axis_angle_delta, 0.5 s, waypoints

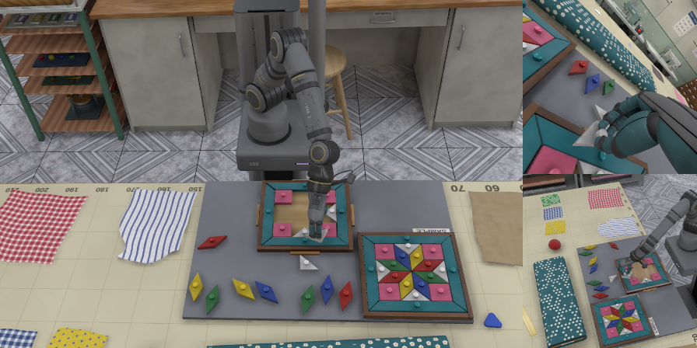R 515 159 81, 0 0 -100, 96 -27 0, 8, tips 13 29 104, 20 50 105, 5 49 105. Base. Camera 1477 152 1270, -70 -9 -71, -6 100 -7

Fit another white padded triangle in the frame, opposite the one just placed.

position: -5.9 -5.9 0.0; rotation: -0.01 0.01 1.00 34.7; gripper: 0.0; thumb: 0.0 0.4 -0.1; index: 0.0 -0.2 0.0; middle: 0.0 -0.2 -0.1
base: 0.0 0.0 0.0
